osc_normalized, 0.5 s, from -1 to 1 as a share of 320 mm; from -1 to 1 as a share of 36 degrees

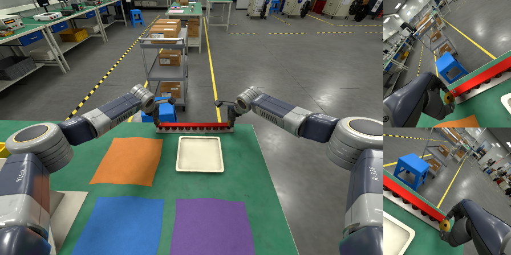R 718 -185 83, 0 0 -100, 100 0 0, 13, tips 15 27 125, 16 66 125, 7 45 62, -10 43 56, -22 42 51. L 724 167 85, 0 0 -100, -100 -9 0, 13, tips 15 -27 124, 15 -66 125, 6 -45 63, -10 -43 56, -22 -42 51. Base. Head 0 43. Camera 118 0 610, 73 0 -68, 0 -100 0

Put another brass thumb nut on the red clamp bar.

[0.013, -0.043, -0.025, 0.000, 0.003, -0.014, 1.00, 0.003, 0.001, 0.000, 0.000, 0.000, 0.000, 0.000, 0.000, 0.000, 0.000, 0.000, 0.000, 0.000, 0.000, 0.000, 0.052, -0.011, -0.017, -0.003, -0.002, 0.279, 1.00, 0.000, 0.000, 0.000, 0.000, 0.000, 0.000, 0.000, 0.000, 0.000, 0.000, 0.000, 0.000, 0.000, 0.000, 0.000, 0.000, 0.000, 0.000, 0.000, 0.000]
